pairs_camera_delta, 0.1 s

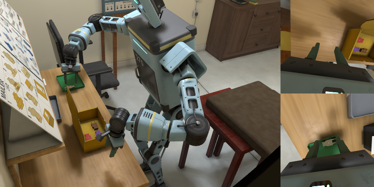R -447 -76 1690, -11 89 45, -91 9 -41, 55. L -140 257 1204, -27 74 62, -43 -67 61, 50. Base. Camera 1883, 5 -79 -61

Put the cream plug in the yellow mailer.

R: position x=-13 y=-2 z=+32 rotation rx=+0.2 ry=-0.8 rz=-0.3 | L: position x=+0 y=+0 z=+0
